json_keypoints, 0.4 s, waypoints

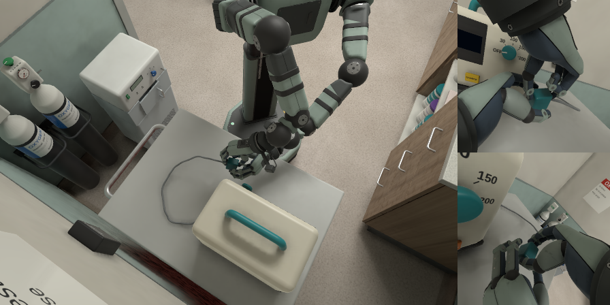R 502 -317 1031, 10 -23 -97, -41 -90 17, 30, tips 13 18 104, 20 61 105, 6 61 105, -9 36 48. L 503 -313 1019, -30 -91 -29, -91 36 -19, 48, tips 12 -9 104, 20 -69 105, 5 -70 105, -9 -34 53. Camera 850 -389 1910, -40 7 -91, 24 97 -3
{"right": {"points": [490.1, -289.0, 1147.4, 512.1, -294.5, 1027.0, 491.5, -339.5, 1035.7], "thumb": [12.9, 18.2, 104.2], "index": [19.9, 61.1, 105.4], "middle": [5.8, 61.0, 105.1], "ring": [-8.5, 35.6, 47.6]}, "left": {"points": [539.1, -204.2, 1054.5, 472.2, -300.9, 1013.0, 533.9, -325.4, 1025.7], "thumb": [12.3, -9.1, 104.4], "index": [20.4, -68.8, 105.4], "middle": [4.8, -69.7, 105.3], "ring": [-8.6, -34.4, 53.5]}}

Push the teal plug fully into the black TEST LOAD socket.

{"right": {"points": [489.3, -289.6, 1148.4, 508.3, -301.9, 1029.3, 493.8, -333.4, 1035.4], "thumb": [15.2, 43.7, 95.9], "index": [18.8, 46.1, 102.0], "middle": [4.5, 46.9, 100.6], "ring": [-8.5, 34.8, 48.1]}, "left": {"points": [541.7, -196.1, 1057.3, 474.5, -292.7, 1015.7, 536.9, -317.5, 1028.6], "thumb": [12.6, -8.4, 104.3], "index": [20.3, -69.1, 105.4], "middle": [4.7, -70.3, 105.3], "ring": [-8.7, -33.8, 55.6]}}
